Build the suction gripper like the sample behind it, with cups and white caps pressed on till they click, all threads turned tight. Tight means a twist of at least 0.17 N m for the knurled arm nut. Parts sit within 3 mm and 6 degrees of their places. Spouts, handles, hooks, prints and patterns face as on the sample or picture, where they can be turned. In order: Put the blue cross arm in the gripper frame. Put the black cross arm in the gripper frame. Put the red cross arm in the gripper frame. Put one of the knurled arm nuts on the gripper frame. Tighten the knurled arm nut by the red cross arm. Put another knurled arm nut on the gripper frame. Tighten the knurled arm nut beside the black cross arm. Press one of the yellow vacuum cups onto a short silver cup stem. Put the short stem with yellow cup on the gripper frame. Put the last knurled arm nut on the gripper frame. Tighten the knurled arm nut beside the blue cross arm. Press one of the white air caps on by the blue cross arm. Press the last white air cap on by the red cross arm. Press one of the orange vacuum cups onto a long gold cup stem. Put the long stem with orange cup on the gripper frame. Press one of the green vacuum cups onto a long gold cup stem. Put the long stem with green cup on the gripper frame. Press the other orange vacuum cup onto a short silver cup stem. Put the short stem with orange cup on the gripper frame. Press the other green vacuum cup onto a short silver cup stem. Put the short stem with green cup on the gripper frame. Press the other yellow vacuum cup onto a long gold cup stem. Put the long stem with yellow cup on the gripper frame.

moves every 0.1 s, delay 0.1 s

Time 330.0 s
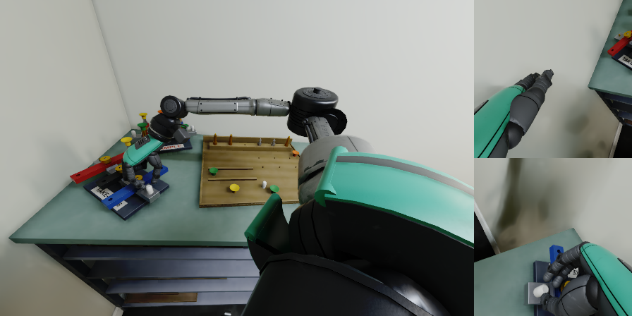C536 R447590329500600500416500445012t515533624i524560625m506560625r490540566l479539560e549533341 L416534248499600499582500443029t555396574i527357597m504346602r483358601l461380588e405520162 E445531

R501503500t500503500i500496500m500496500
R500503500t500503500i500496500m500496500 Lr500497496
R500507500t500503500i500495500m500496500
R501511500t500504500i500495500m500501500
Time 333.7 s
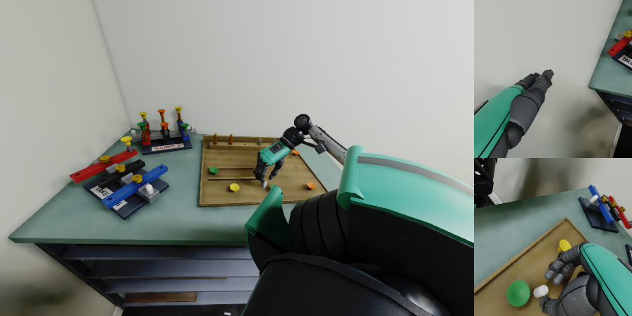C536 R541601356500600500408500460023t514528625i523566625m506566625r490540566l479539559e599567297 L416533248499600499582500443029t555396574i527357597m504346602r483357601l461380588e405520162 E445531

R500501500
R500506500
R499511500
R499513500
R500511500
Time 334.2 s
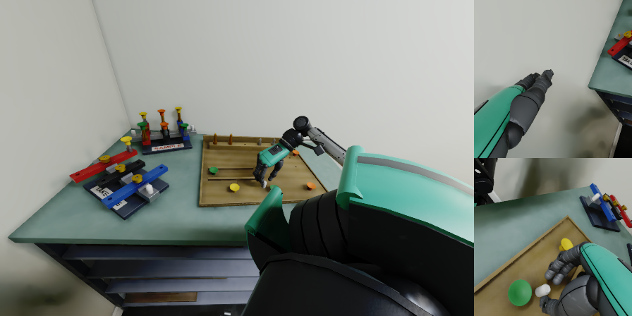C536 R540604356500600500408500460023t514528625i523566625m506566625r490540566l479539559e599567297 L416533248499600499582500443029t555396574i527357597m504346602r483357601l461380588e405520162 E445531

R500507500
hold
hold
hold
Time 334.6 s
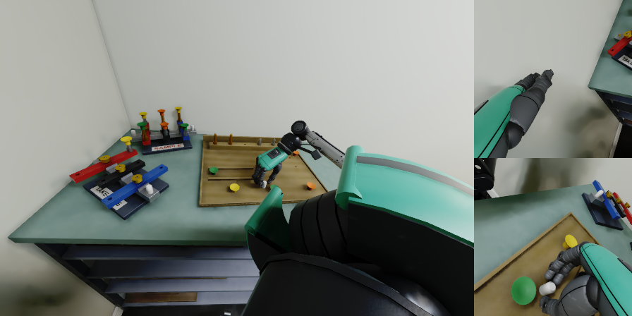C536 R540607356500600500408500460023t514528625i523566625m506566625r490540566l479539559e599567297 L416533248499600499582500443029t555396574i527357597m504346602r483357601l461379588e405520162 E445531

Rt501506500i500496500m500496500
R500500500
R500501500i500496500m500496500
Rt500505500i500496500m500495500
Rt500504500i500496500
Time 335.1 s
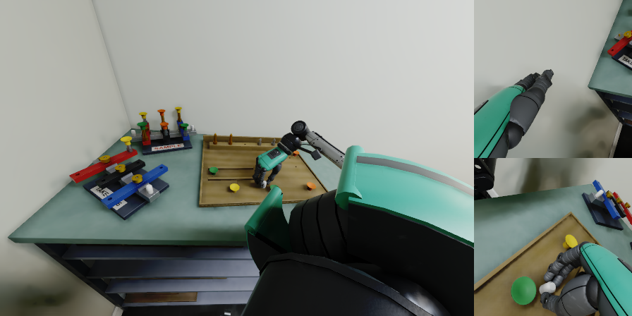C536 R540607356500600500408500460012t515534625i523562625m506561625r490540566l479539559e599567297 L416533248499600499582500443029t555396574i527357597m504346602r483357600l461379588e405520162 E445531

Rt500505500i500496500m500495500
R499498500500501500500t500503499i500499500m500499500
R497491500t500508497i500497499m500497498r500500499l500500499
R491483500500503500500t501513495i499495498m500495497r500500497l500500497
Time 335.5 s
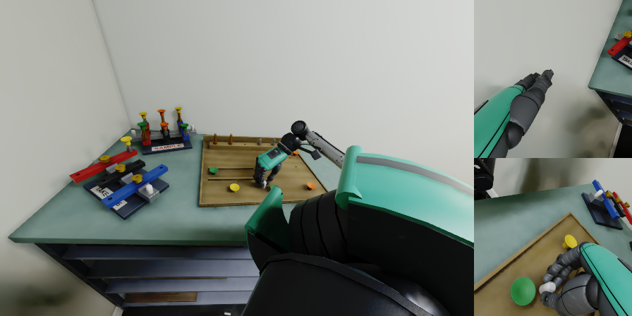C536 R540606356500600500408500461010t515535625i524560626m506560626r490540566l479539559e599567297 L416533248499600499582500443029t555396574i527357597m504346602r483357600l461379588e405520162 E445531

R475480500500507500500t501515495i499494498m500493497e497499508
R459481501500511500500i499493497r500500497e494498514
R449482502500513500500r500500497l501501498e492496519
R447483502500514500500l501501498e491492522
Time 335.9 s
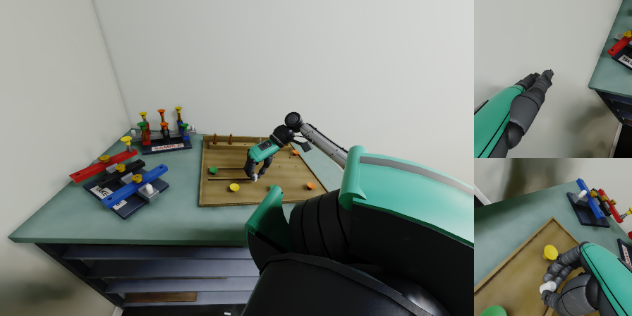C536 R525598356500600500404500474008t515537624i524559625m506559625r490540562l479540556e597566302 L416533248499600500582501443029t555396574i527357597m504346602r483357600l461379588e405520162 E445531

R447485501500515500500r500500497l501501498e490490523
R447484501500515501500i498494498r500500497l500500498e488487525 Ll500501500
R447484501500514501500e486484527
R447486501500514501500r500501497l500500498e483480529 Ll499498497
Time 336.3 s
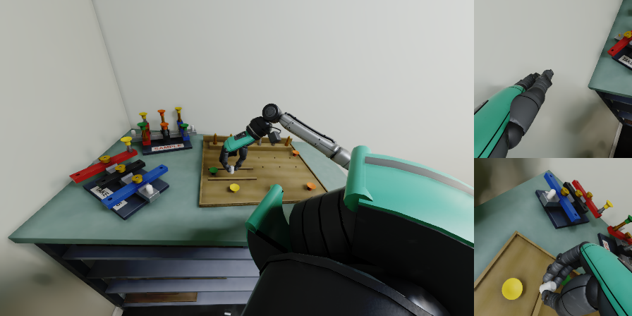C536 R503592357501600499400501494008t515537624i524560625m506559625r490540559l479540553e592560313 L416533248499600499582501443029t555396574i527357597m504346602r483357600l461381590e405520162 E445531

R446487502501514501500e479479530 Ll499496495
R446487502501515500500
R447487502501515500500i499493498m499493497r499501499l500501499
R447488502500515501500
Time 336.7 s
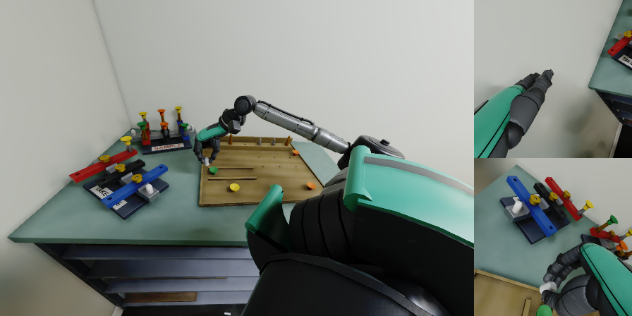C536 R480586357501600500401501515008t515537624i524560625m506559625r490541557l479541552e582549326 L417533247499600499582501443029t555396574i527357597m504346602r483357600l461380589e405520162 E445531

R446489502500514501500
R446489502501514500500m500493497r500502499
R446489503501515500500
R445490503501515500500e450470517
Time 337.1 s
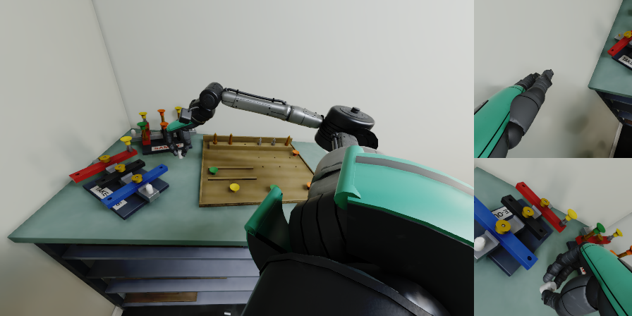C536 R458581358501600499406501534007t515537624i524560625m506559625r490543556l478541551e564537337 L417533247499600499582501443029t555396574i527357597m504346602r483357600l461380588e405520162 E445531

R445491503501514501500e447468512
R445492503501514501500e443472508
R446493503501515500500e442477503
R445494503501515500500
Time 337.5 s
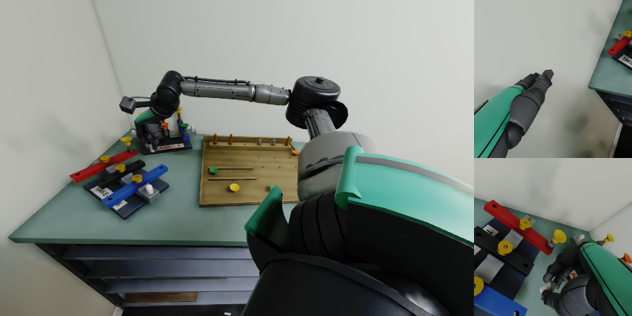C536 R434578358500600499415501553007t515537624i524560625m506559625r490543556l478541551e540526340 L416533248499600499582501443029t555396574i527357597m504346602r483357600l460380588e405520162 E445531

R445497504501515500500
R444497503501515501500
R445501503501515500500e437496484
R445505503501514500500e436500478
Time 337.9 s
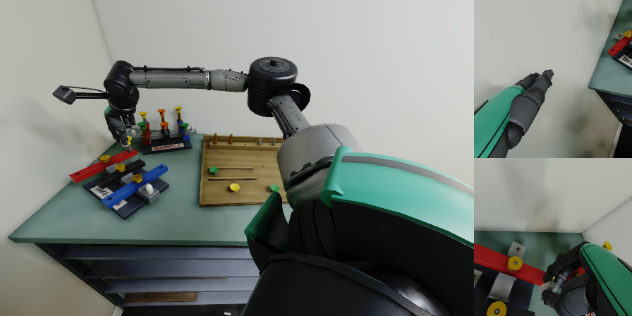C536 R412577359500600499428501569007t515537624i524560625m506559625r490543556l478541551e515522336 L417533247499600499582501443029t555396574i527357597m504346602r483357600l460379588e405520162 E445531

R448513503501514500500e437508474 Le500500500
R453520503501514501500
R468524502501512501500
R484524501501508501500
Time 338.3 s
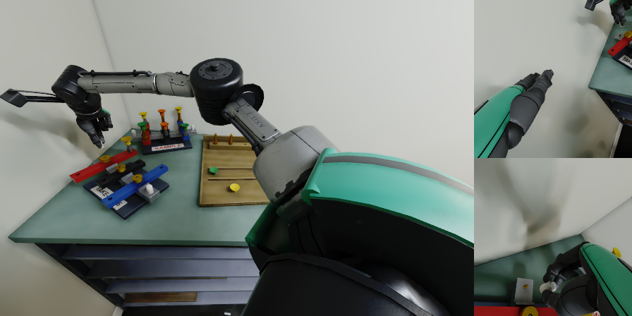C536 R393585360500600499442501581007t515537624i524560625m506559625r490543556l478541551e492528325 L417533248499600499582500443029t555396574i527357597m504346602r483357600l460379588e405520162 E445531

R495515502
R500505501501502500500
R501499500501501500500
hold
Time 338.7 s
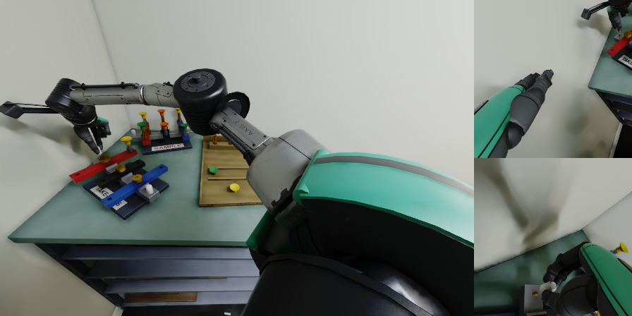C536 R392589360500600500445500584007t515537624i524560625m506559625r490543556l478541551e489530324 L417533248499600499582500443029t555396574i527357597m504346602r483357600l460379588e405520162 E445531

R500500500
R500502499
R500504498 Ll500501501
R500504497500500501500 Ll500498497
